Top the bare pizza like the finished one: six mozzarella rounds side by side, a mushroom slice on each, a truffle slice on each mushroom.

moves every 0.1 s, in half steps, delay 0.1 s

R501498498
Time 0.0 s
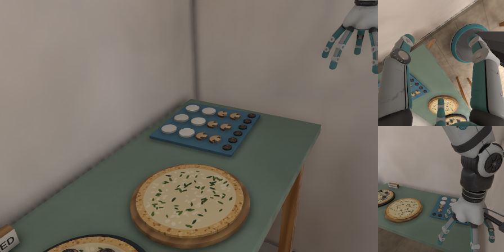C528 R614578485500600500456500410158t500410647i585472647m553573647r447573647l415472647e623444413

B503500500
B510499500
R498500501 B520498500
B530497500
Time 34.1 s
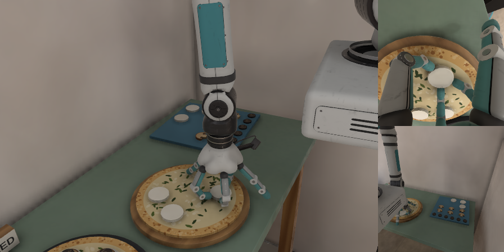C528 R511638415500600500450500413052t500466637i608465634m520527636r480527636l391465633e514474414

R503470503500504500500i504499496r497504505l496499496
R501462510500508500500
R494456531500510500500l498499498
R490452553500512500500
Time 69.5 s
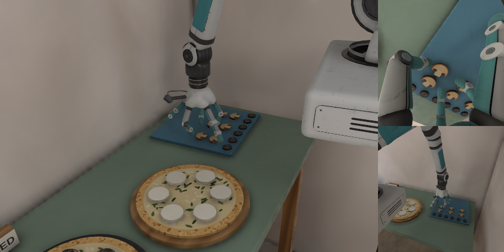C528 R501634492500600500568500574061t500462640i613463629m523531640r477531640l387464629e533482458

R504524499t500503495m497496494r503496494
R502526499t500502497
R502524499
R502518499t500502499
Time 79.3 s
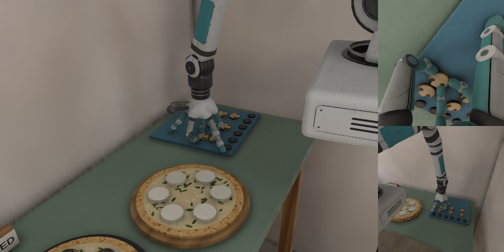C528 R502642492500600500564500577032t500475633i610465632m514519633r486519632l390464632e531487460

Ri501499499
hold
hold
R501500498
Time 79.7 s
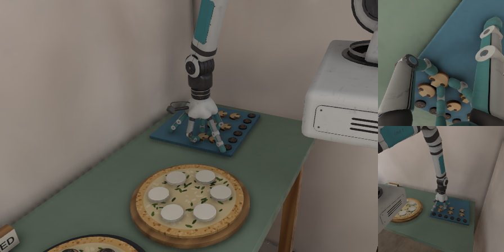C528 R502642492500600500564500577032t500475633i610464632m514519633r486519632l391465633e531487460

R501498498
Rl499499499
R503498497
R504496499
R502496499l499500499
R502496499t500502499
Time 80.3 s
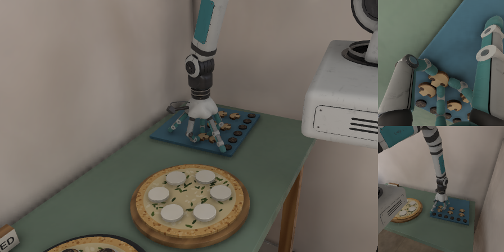C528 R502642492500600500564500577032t500475633i610464632m514519633r486519633l390464632e531487460

R502496499
R502496499
hold
R502496499
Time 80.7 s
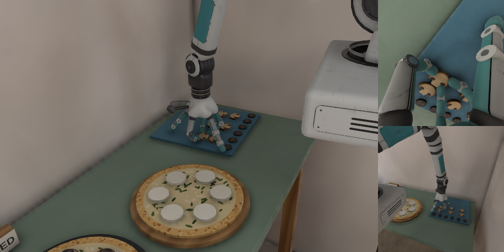C528 R502642492500600500564500577031t500476633i610464632m514519633r486519633l392465634e532487460

hold
R502496499
R501496498
R499496498
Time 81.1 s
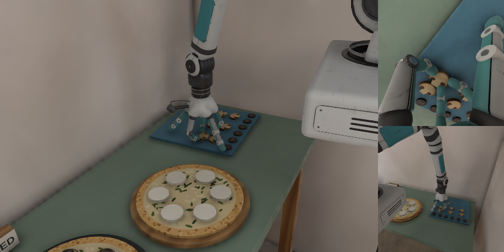C528 R502641492500600500564500577031t500476633i610464632m514518633r486519633l392465634e532486460

R500494500
R502492499
R502490499
R502486499
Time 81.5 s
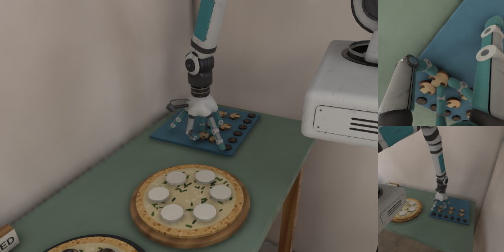C528 R502640492500600500564500577031t500476633i610464632m514518633r486519633l392465634e532485459

R502480499
R502478499
R502484499
hold
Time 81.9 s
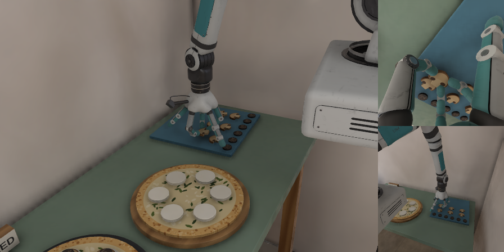C528 R502636492500600500564500577031t500476633i610464632m514518633r486519633l392465634e533482458

hold
hold
R501488496
R500474492
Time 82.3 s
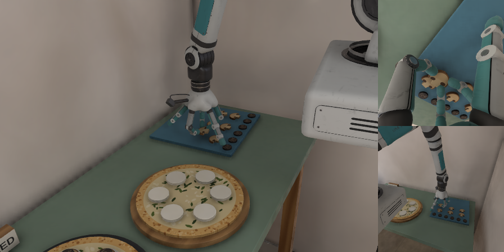C528 R502636492500600500564500577031t500476633i610464632m514518633r486519633l392465634e533482458

R495466476
R493464458
R489468437
R484474419
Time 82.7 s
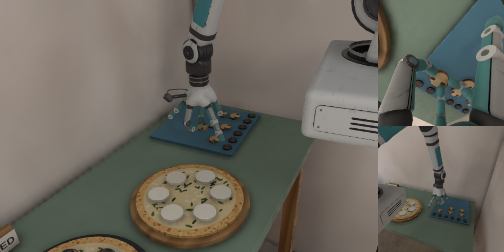C528 R500628483500600500564500577031t500476633i610464632m514518633r486519633l392465634e533474451

R480480406
R480484398
R479490396
R479494396500498500500
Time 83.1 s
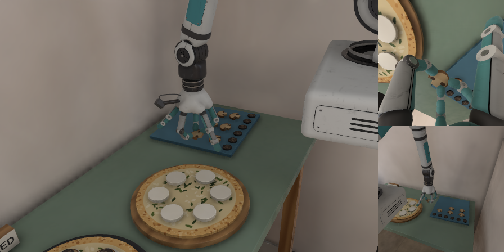C528 R495625461500600500564500577031t500476633i610464632m514518633r486519633l392465634e528468439

R480496398
R480496398
R479498396498500501500
R479502396
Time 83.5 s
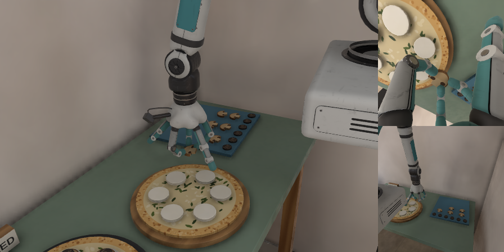C528 R490625438500600501563499577030t500477632i610464632m514518633r486519633l392465634e523466425

R478504398
R480506398
R480510398
R481516402
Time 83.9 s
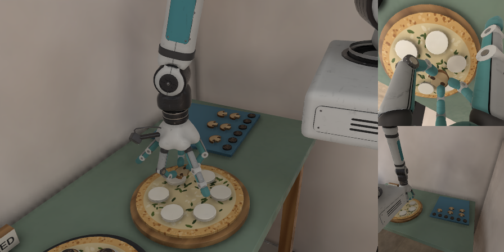C528 R486626418500600501563499577030t500477632i610464632m514518633r486519633l392465634e519467414

R485522415
R486526433
R492528457498498501500
R495526474
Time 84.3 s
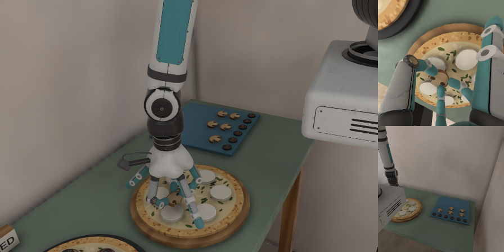C528 R482631401500600501563499578030t500477632i610464632m514518633r486519633l392465634e514471402

R501522487
R503516495
R502508499
R501504502
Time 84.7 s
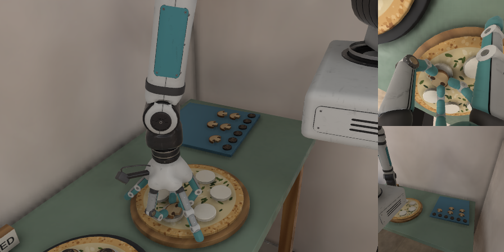C528 R481636398500600500563500578030t500477632i610464632m514518633r486519633l392465634e511476399

hold
hold
hold
R504498501r500500499l496499497
R504496501t500497500i501500499m502503500r498503500
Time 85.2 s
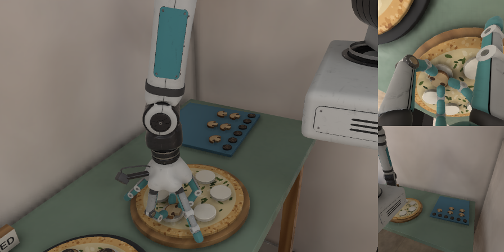C528 R481636398500600500563500578030t500477632i610464632m513518633r486519633l392465634e511476399

R502492501t500493500i502499498m504506500r496506500l496499496
R502486501t500492500i503499497m505507500r495507500l497499497
R504472507r497505500
R508462514
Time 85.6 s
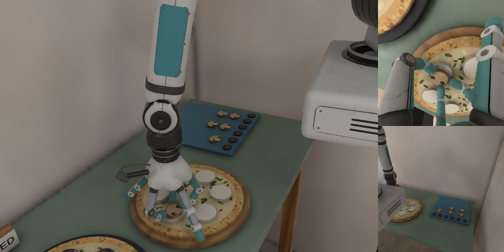C528 R482635399500600500563500578042t500471632i610464631m517523632r483523632l388464630e512475399

R517458537500502500500
R527458561
R535464582
R539472595
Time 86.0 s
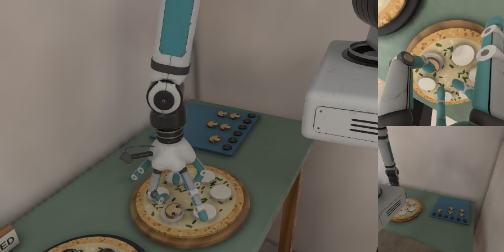C528 R485627406500600500563500577048t500468632i611464631m519526633r481526633l387464629e517467405

R541480601
R542486600500502500500
R542490600
R542492600
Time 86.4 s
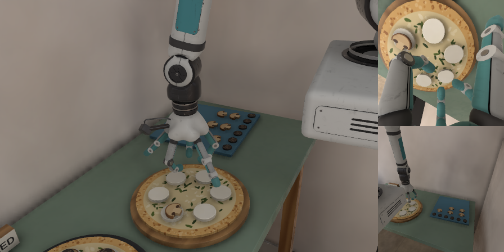C528 R493622428500600499564501577048t500468632i611464631m519526633r481526633l387464629e524463419

R542494600
R543494602
R543496602502502499500
R543498602
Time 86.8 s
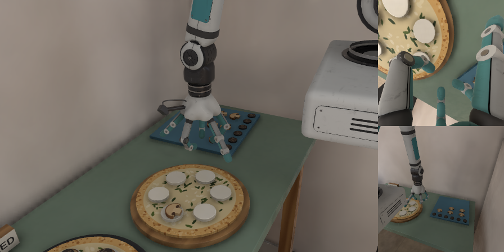C528 R502621450500600499564501577048t500468632i611464631m519526633r481526633l387464629e531462433

R542498600
R542498600
R542500600
R542502600
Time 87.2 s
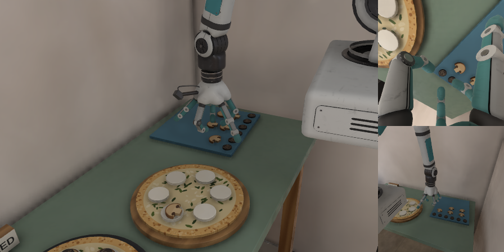C528 R512621475500600499565501576048t500468632i611464631m519526633r481526633l387464629e541465449

R542504600502502499500
R542506600
R542506598
R542508598
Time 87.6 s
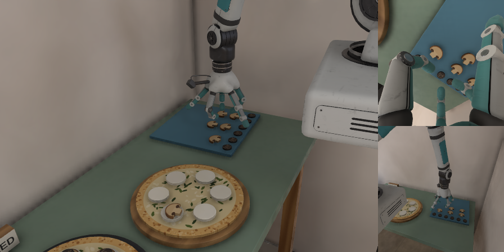C528 R520622494500600500565500576048t500468632i611464631m519526633r481526633l387464629e546468457

R540514599
R539520595500502500500
R535526582
R528530565
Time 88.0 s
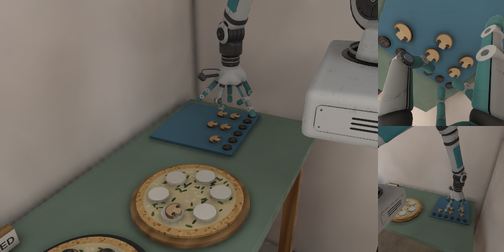C528 R529626519500600499566501575048t500468632i611464631m519526633r481526633l387464629e554479470

R517530539
R507528519
R504518507
R502510501
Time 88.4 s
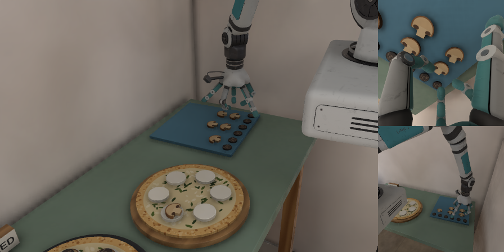C528 R532632526500600499566501575048t500468632i611464631m519526633r481526633l387464629e555485474

hold
hold
hold
hold
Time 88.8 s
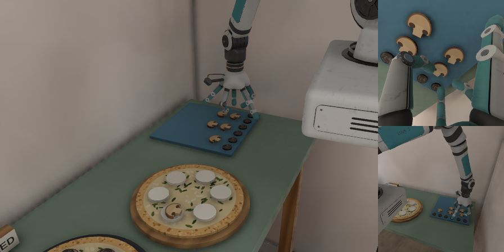C528 R533634527500600499566500575048t500468632i611464631m519526633r481526633l387464629e555486475

hold
R501498496
hold
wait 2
R501516498
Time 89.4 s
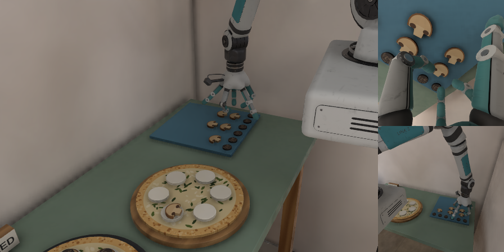C528 R533634527500600499566500575048t500468632i611464631m519526633r481526633l387464629e555486474

R501532496
R501534496
R501526498
R502518499
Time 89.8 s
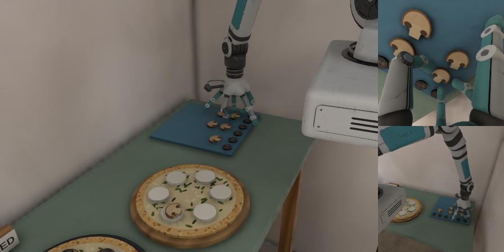C528 R533640526500600499566501575048t500468632i611464631m519526633r481526633l387464629e554490476

R501514498
hold
hold
Rt500501500m499499500r501499500
R501500498t500505500m497496500r503496500
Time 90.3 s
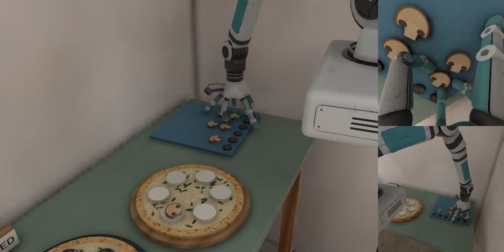C528 R533642526500600500566500575048t500468632i611464631m518526632r482526632l387464629e554493477

Rt500508500m495493500r505493500
Rt500510501m494492501r506491501
Rt500505501m498497501r503495501
Rt500505500m497496500r503496500
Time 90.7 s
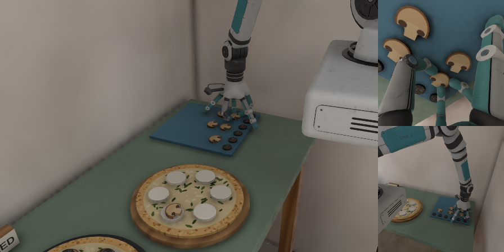C528 R533642527500600500566500575032t500476633i611464631m514520633r486519633l387464629e554493477

R501504496500502500500t500501499m499498499r501499499
Ri501500499r501498499l502500502
R501504498500500500500t500501499l503501503
Rt500502499i500500499
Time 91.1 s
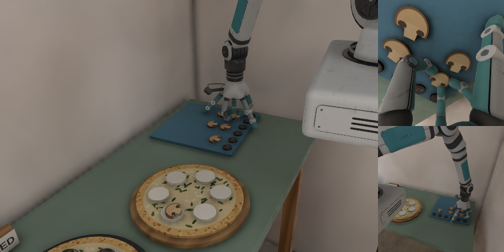C528 R533642526500600500567500575032t500476633i610464632m514520633r486519633l388464630e554493477

Ri500500499l501500501
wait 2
R501500496
hold
R501498498
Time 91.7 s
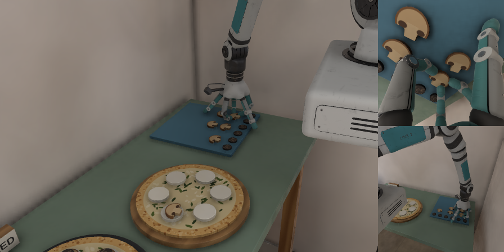C528 R532642526500600500566500575032t500476633i607465634m514520633r486519633l389464631e554493477

hold
R501498498
R501496498
Ri503499497
R501496498
hold
